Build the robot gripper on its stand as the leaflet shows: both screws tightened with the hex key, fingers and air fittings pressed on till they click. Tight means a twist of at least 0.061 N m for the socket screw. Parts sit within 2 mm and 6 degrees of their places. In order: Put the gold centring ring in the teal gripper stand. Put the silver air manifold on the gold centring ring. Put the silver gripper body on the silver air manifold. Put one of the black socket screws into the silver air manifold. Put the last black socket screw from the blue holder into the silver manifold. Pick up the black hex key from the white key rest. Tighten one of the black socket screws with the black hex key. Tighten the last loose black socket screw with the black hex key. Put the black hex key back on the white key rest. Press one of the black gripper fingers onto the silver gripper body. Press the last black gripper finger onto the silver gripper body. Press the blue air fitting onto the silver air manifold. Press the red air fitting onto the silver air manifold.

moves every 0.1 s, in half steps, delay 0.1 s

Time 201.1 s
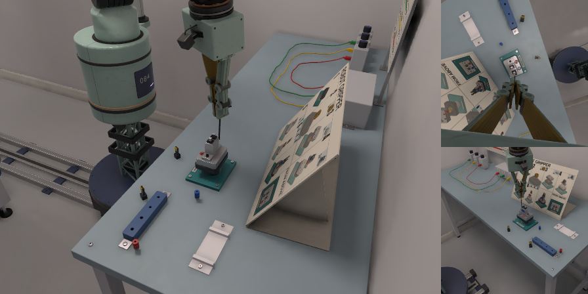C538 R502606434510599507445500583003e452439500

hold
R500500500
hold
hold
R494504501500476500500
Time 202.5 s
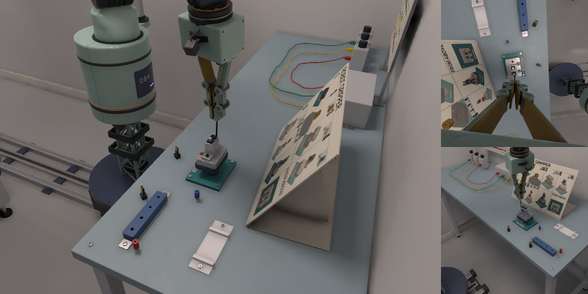C538 R501608434507599509425500566003e452440499

R500506500
R500508500
R500506500
hold
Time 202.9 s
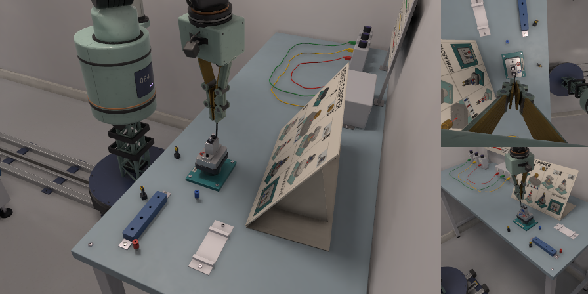C538 R501609434507599509425500566003e453441498

hold
hold
R500502500497498501500
R500502500493498503500
R500502500491500506500
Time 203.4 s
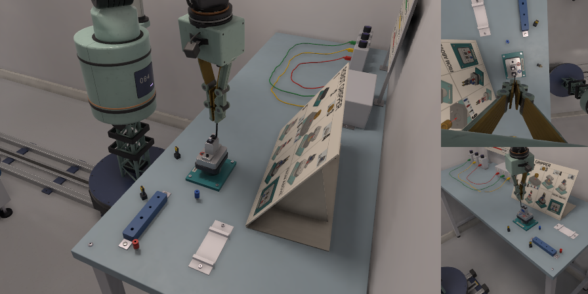C538 R501609434507599508424500566003e453441498

R500502500489500510500
R500500500489500510500
R500500500489500510500
hold
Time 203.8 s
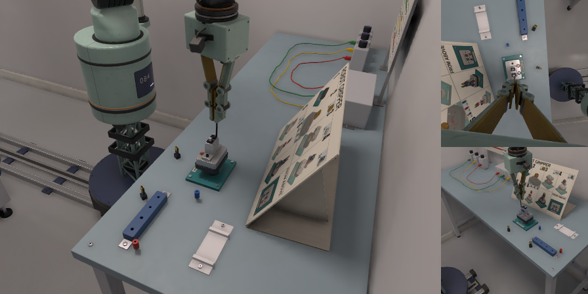C538 R501609435502600502425500566003e455440501

hold
hold
R499500497500536500500
R501502498501570498500
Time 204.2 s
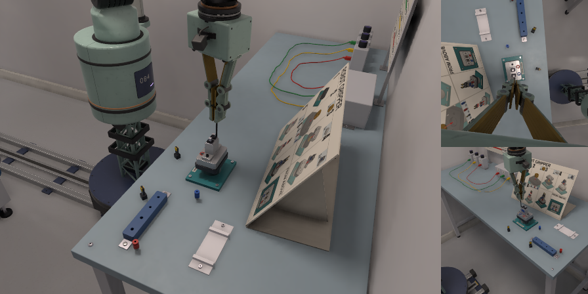C538 R501610435500600500426500567003e456439502

R501502498501584498500
R500502500500584500500
R500502500499582502500
R500502500500582500500
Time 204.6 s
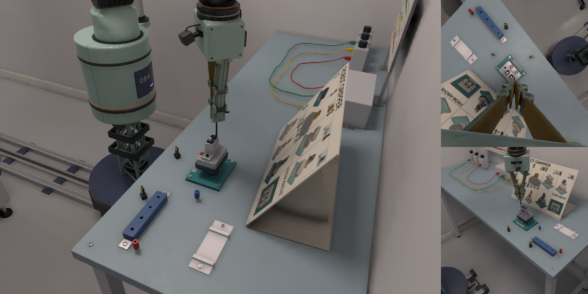C538 R501610434501600500479500598003e456440502

R500502500500580500500
R501502498501582498500
R501502498500582500500
R500502500500582500500
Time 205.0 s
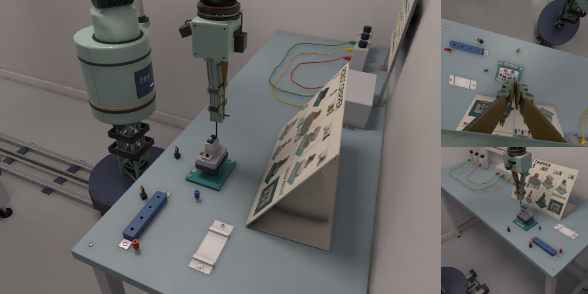C538 R501610434501600500538500592003e456439502

R500502500498582499500
R498502499498582499500
R498502499501580498500
R501502498501580498500
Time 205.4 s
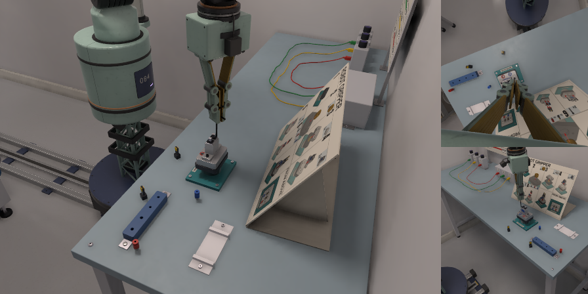C538 R501610434500600499584500554003e456439503

R500502500500582500500
R500502500500582500500
R500502500500582500500
R498502499501582498500
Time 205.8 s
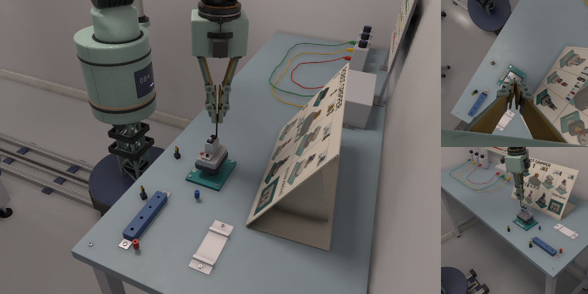C538 R501610434500600499600500497003e456439503

R500502500500582500500
R499502502500580500500
R499502502500580500500
R497502501501582498500
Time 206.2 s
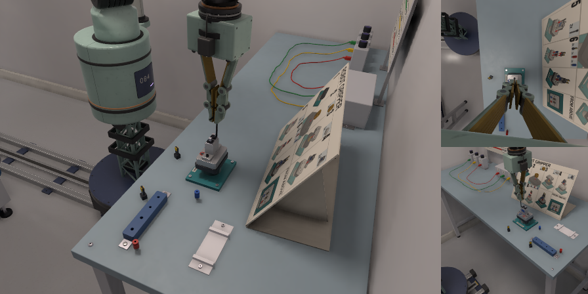C538 R500610434499600499580500441003e456440502

R500502500501582498500
R500502500500582500500
R500502500500582500500
R500502500500582500500
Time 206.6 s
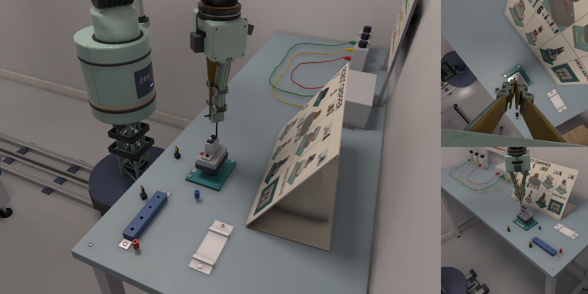C538 R500610434499600500532500405003e456440502

R500502500501584498500
R502502501500584500500
R501502503498584499500
R501502503498584499500
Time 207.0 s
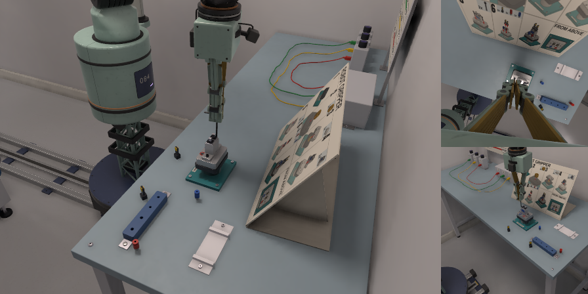C538 R500610434499600501471500404003e456440502

R500502500500572500500
R501502498502550501500
R500498500500524500500
R500490500498502499500
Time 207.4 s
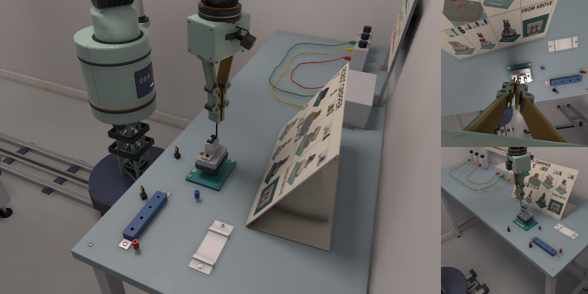C538 R500610434499600501431500427003e456440502

R500488500498474499500
R501490498500442500500
R501498498502422501500
R498500499502416501500
